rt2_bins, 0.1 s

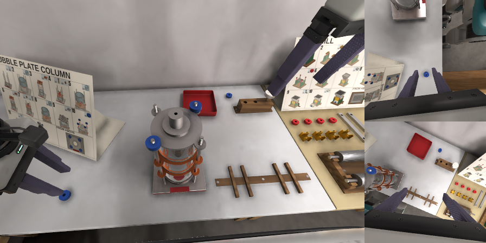R 403 -279 318, 13 4 -99, 26 -96 0, 120. L 294 291 135, 0 0 -100, -100 -9 0, 46. Base. Head -4 51. Camera 146 -5 523, 63 -4 -78, -7 -100 0

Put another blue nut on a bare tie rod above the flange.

0 128 128 128 128 128 128 17 127 139 117 128 128 157 163 128 128 128 128 128
